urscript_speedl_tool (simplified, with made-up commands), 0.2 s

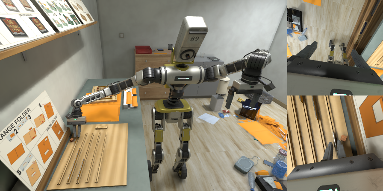R -423 721 763, 3 87 -50, -100 0 -7, 15. L 455 377 609, 0 100 0, -100 0 -9, 110. Base. Camera 1603, 1 48 88, 100 -2 0

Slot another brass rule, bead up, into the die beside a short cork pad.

right: speedl(in_tool([-0.007, -0.002, 0.011, 0.00, 0.00, 0.00]), a=5)
right: rq_move(221)
left: speedl(in_tool([0.000, 0.000, 0.000, 0.00, 0.00, 0.00]), a=5)
left: rq_move(0)
set_base([0.000, 0.000, 0.00])
